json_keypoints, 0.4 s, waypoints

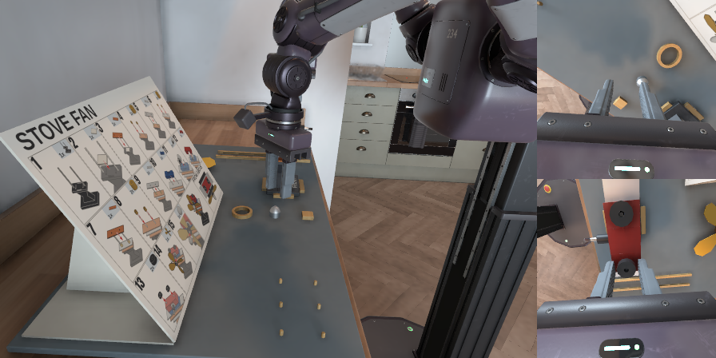R 457 -35 205, 0 0 -100, 100 -2 0, 32. L 476 190 100, 1 0 -100, 59 -81 0, 36. Base. Camera 499 789 381, 0 -91 -40, -100 -2 5
{"right": {"points": [456.7, -34.9, 325.5, 431.1, -34.7, 205.4, 482.8, -35.5, 205.5]}, "left": {"points": [475.3, 189.9, 220.4, 492.6, 167.2, 100.6, 459.6, 212.6, 100.3]}, "base": [0.0, 0.0, 0.000]}

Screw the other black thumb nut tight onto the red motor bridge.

{"right": {"points": [458.3, -35.8, 325.6, 444.6, -48.2, 205.6, 471.1, -22.8, 205.6]}, "left": {"points": [475.4, 189.6, 220.1, 492.8, 167.0, 100.2, 459.7, 212.4, 100.0]}, "base": [-0.2, 0.1, 0.000]}
